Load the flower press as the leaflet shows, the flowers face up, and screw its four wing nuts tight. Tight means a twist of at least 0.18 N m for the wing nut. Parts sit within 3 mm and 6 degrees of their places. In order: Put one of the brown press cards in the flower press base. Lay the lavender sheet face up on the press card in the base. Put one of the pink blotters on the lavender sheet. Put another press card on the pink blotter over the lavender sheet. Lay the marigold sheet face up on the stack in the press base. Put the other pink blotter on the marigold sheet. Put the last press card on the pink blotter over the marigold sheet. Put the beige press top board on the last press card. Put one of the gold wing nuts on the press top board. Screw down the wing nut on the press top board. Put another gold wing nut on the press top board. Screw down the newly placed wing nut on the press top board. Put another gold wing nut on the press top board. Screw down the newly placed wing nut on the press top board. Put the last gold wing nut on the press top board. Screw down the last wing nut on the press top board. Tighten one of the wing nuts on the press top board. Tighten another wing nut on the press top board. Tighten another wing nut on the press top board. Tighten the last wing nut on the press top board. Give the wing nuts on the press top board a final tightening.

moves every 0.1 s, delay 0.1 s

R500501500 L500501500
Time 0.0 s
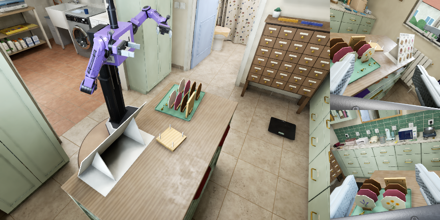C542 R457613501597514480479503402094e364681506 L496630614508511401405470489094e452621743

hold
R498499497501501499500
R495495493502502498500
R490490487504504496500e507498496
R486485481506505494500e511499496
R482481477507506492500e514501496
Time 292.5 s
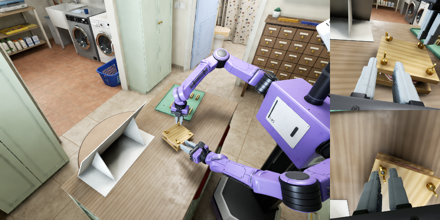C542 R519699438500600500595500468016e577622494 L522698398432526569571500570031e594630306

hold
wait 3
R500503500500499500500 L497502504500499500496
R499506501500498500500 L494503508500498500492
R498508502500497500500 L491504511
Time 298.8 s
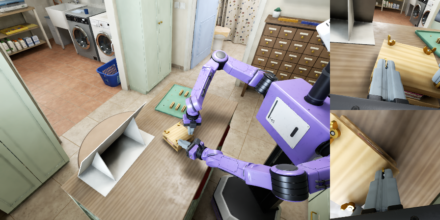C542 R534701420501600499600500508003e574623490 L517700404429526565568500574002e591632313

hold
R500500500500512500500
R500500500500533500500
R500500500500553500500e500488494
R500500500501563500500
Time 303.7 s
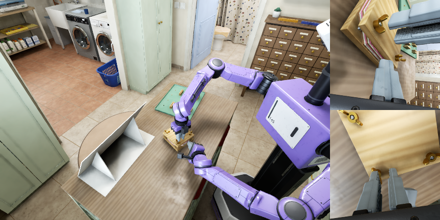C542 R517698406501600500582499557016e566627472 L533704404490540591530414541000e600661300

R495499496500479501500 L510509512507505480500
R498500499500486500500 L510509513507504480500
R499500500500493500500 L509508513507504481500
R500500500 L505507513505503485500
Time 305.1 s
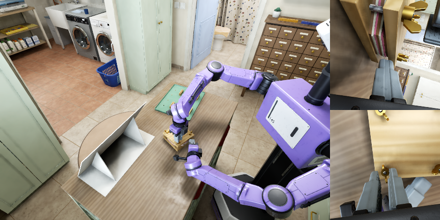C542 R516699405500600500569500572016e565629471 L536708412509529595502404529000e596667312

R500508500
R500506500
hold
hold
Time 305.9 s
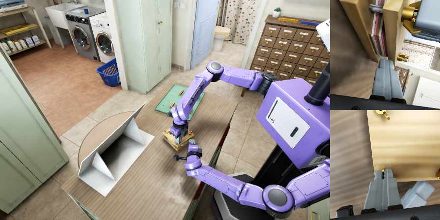C542 R516702405500600500569500573003e565630471 L536708412509529595502404529000e596667312

R500500500500501500500
R500500500500509500500 L499500501
R500500500500517500500
R500500500499517500500 L498500502
R501499499499511500500
L499500502
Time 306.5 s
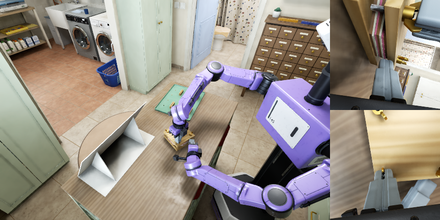C542 R515702405499600500577500563004e565629471 L536708412509529595502404529000e596667313

hold
hold
R502499498499502500514
R502499498499502500512
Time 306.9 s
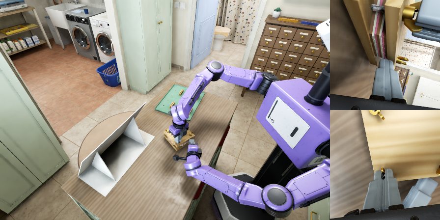C542 R515702405499600500579501561012e565629471 L536708412509529595503404529000e596667313

hold
hold
hold
hold
R500498500500500500512
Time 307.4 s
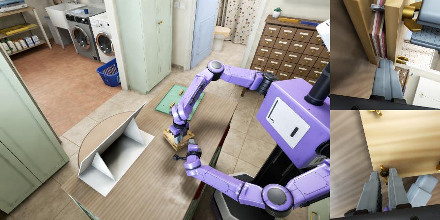C542 R516701405499600499580501560016e565629471 L536708412509529595502404529000e596667313

R500489500e500499501
R500479500500498501515
R502470501500494504500
R503467502500489507508
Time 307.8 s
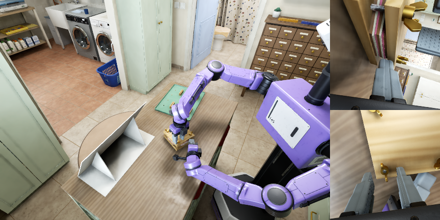C542 R516698405499600499580501560039e566628472 L536708412509529595502404529000e596667313

R505470503499485510500 L497500502
R505474503499483511508 L493500504
R506478502498482512500 L490500505
R505480502499482512509e509498522 L490500505500500500514
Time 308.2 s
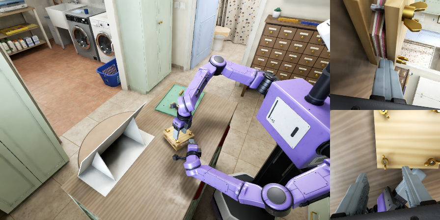C542 R517688406489599498569510572055e568623477 L535708412509529595502404529000e596667314

R505481502499482512500 L496498496500500500506
R505480502499482511507 L502495487501500500500
R506481502499483511500 L505486475503499500500
R506482501498485510500 L504477470506500500532
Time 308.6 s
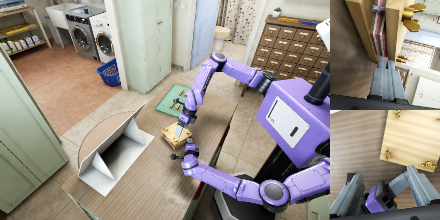C542 R519681407475597492550520585071e572622485 L533707412509529595502404529002e595666316

R504489501499490507500 L499466467510500499500
L494459468513500498540
L491457470515500498540
L490459472514500499540
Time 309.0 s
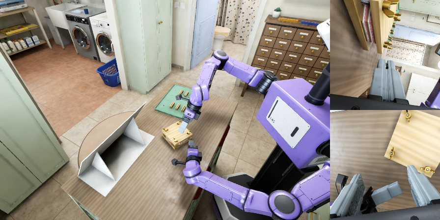C542 R520676407468594487535525590071e574622490 L533697401508520598501402520002e598665306

R500500499 L492467478512501499540
L495475484508501499540
L498486492505501499520
hold
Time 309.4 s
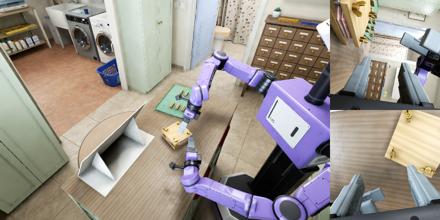C542 R520676407468594487535525590071e574622490 L530684392509505599500400505060e600664303

hold
L500500500
hold
hold
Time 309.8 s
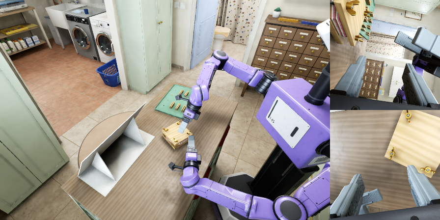C542 R520676407468594487535525590071e574622490 L530683392509503600500400503060e600664303

hold
hold
hold
hold
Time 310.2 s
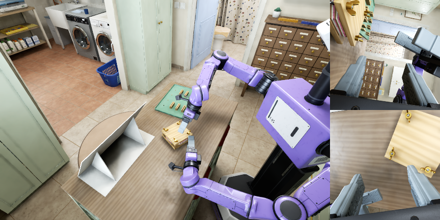C542 R520676407468594487535525590071e574622490 L530683392509503600500400503060e600664303

hold
hold
hold
hold
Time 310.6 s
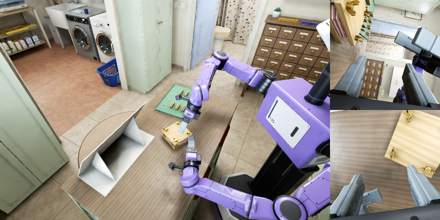C542 R520676407468594487535525590071e574622490 L530683392509503600500400503060e600664303

done
